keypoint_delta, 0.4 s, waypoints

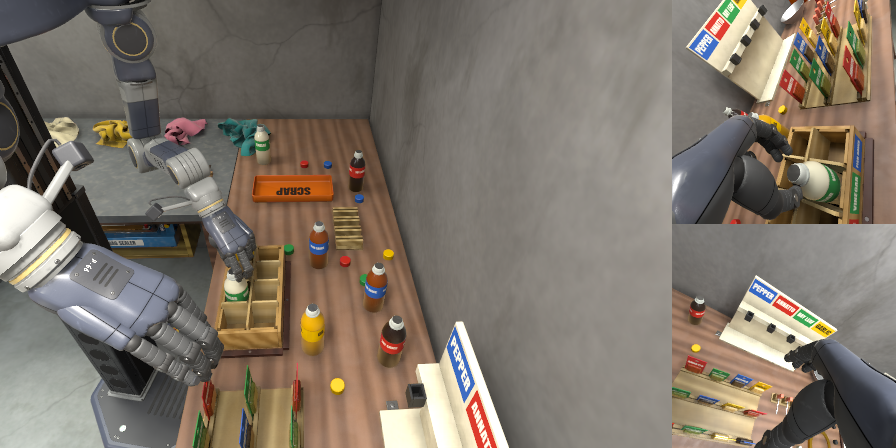R -174 385 239, 0 100 0, 99 0 -14, 96, tips 15 -12 123, 21 106 124, 4 106 125, -13 107 122, -28 104 102. L -198 665 599, 9 100 1, -69 6 72, 38, tips 15 -20 124, 24 -73 125, 6 -73 125, -10 -41 64, -22 -39 59. Base. Camera 834, 2 66 75, 100 -4 0

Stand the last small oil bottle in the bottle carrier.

R501500501500500499500500499 L529482490494499503498500494t500502500i500498500m500497500r500501502l501500500
